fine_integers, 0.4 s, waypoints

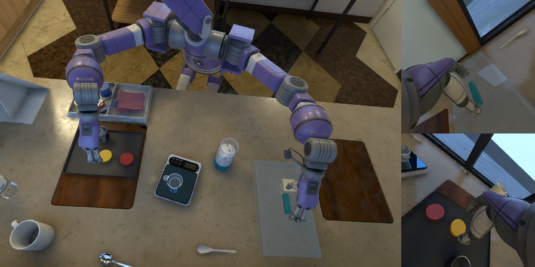R 687 -181 920, 0 0 -100, 97 26 0, 67, tips 15 6 124, 24 87 125, 7 88 125, -10 40 66. L 662 526 950, 0 0 -100, -97 -26 0, 88, tips 15 5 124, 24 -98 126, 7 -98 125, -10 -40 66. Base. Camera 944 216 1697, -50 -7 -86, -29 95 9
68737,-18108,91956,-19158,-24888,48,6652,1511,601,12423,2404,8739,12524,656,8767,12505,-992,4009,6574,66231,52586,95042,-24902,19106,16,8803,1533,476,12436,2383,-9843,12555,653,-9811,12528,-1006,-3971,6627,0,0,0

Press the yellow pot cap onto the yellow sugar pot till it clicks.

68826,-18077,87706,-19153,-24882,58,5621,1516,915,12434,2352,8453,12526,653,8364,12508,-992,4008,6648,66245,52576,95024,-24903,19106,22,8763,1538,467,12438,2321,-9831,12493,649,-9815,12524,-1004,-3971,6637,-5,1,0
